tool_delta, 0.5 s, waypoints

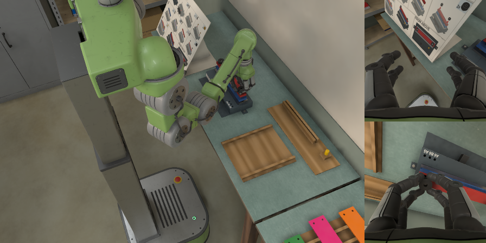R 169 1040 989, 0 100 0, -67 0 74, 4, tips 19 -9 146, 18 11 146, -18 10 146, -18 -9 146. L -127 1043 1159, 25 62 75, 95 0 -32, 101, tips 18 59 146, 18 -58 147, -18 -58 146, -18 59 147. Base. Camera 1999, -6 78 62, 100 8 0

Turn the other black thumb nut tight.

R500501500500500628496t500507498i500490496m500491497r500509497 L500500500500500500501t500499501i500500500r500500500 B500500499
